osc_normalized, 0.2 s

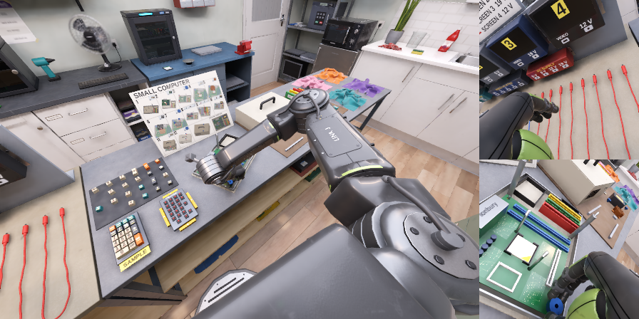R 431 -175 37, 0 1 -100, 52 -86 0, 13, tips 14 28 124, 23 55 125, 6 58 125, -10 40 63, -21 40 57. L 349 471 219, 0 0 -100, -82 -57 1, 96, tips 15 12 123, 21 -106 124, 4 -106 125, -13 -107 122, -28 -104 102. Base. Head -28 48. Camera 92 -35 571, 59 -32 -74, -47 -88 0

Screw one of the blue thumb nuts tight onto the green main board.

[-0.010, -0.002, -0.001, 0.001, -0.003, -0.645, 1.00, -0.003, 0.009, -0.001, -0.001, -0.013, -0.002, -0.005, -0.014, -0.003, 0.000, 0.000, -0.013, 0.000, 0.000, 0.000, 0.000, -0.002, 0.001, 0.000, 0.000, 0.000, -1.00, 0.000, 0.000, 0.000, 0.000, 0.000, 0.000, 0.000, 0.000, 0.000, 0.000, 0.000, 0.000, 0.000, 0.000, 0.000, 0.000, 0.000, 0.000, 0.000, 0.000]
